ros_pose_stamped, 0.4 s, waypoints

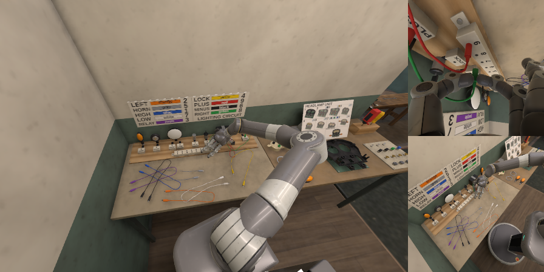R 654 -218 88, 43 45 -78, -73 68 -1, 4, tips 0 -16 159, 30 95 176, 0 11 161, -30 94 177. Base. Camera 14 123 890, 64 -29 -71, -41 -91 0
pose: {position: {x: 0.6536, y: -0.2184, z: 0.0882}, orientation: {x: -0.377, y: 0.866, z: 0.125, w: 0.305}}
gripper: {position: 0.0041}
thumb: {thumb_x: 0.0000, thumb_y: -0.0162, thumb_z: 0.1588}
index: {index_x: 0.0303, index_y: 0.0949, index_z: 0.1760}
middle: {middle_x: 0.0000, middle_y: 0.0112, middle_z: 0.1608}
ring: {ring_x: -0.0303, ring_y: 0.0944, ring_z: 0.1767}
base: {forward: 0.0000, left: 0.0000, turn_left: 0.000}

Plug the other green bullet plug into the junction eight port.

pose: {position: {x: 0.6537, y: -0.2186, z: 0.0851}, orientation: {x: -0.378, y: 0.865, z: 0.122, w: 0.307}}
gripper: {position: 0.0000}
thumb: {thumb_x: 0.0000, thumb_y: -0.0072, thumb_z: 0.1538}
index: {index_x: 0.0303, index_y: 0.0919, index_z: 0.1770}
middle: {middle_x: 0.0000, middle_y: -0.0028, middle_z: 0.1528}
ring: {ring_x: -0.0303, ring_y: 0.0914, ring_z: 0.1777}
